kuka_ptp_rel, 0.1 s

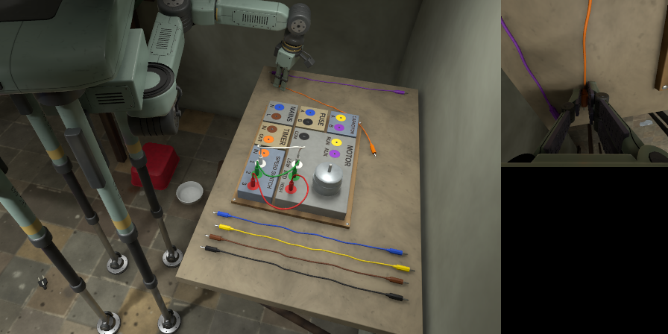R joints -88 103 92 100 81 95 23, 601 334 21, -14 9 -99, -57 -82 0, 11. Torso joints 603. Base. Camera 405 -749 845, 5 65 -76, 100 -8 0

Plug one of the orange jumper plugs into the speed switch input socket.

PTP_REL {A1 0.01, A2 0.10, A3 -0.12, A4 -0.02, A5 -0.12, A6 0.10, A7 0.00}
GRIP(0.0)
